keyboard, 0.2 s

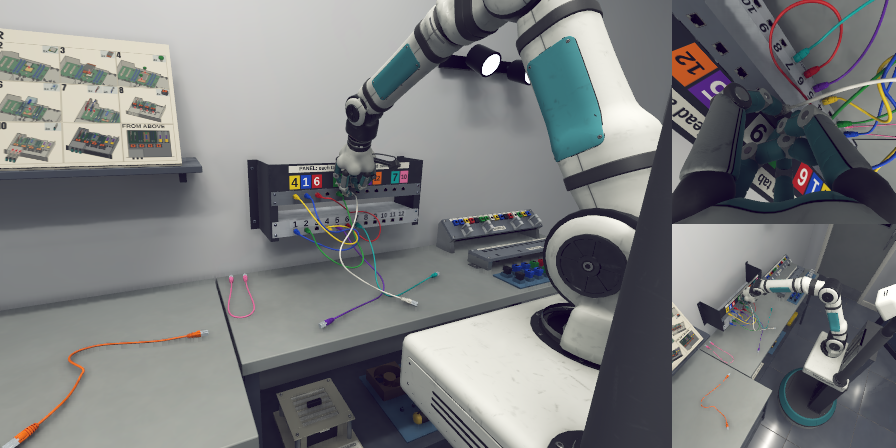R 48 174 977, -6 84 54, -94 13 -31, 17, tips 0 -17 140, -14 5 115, 10 13 146, -10 13 147, 20 8 90. Base. Camera 1308, 0 27 96, 100 -2 0

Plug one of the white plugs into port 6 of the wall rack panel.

> d7 r10 s9 k1
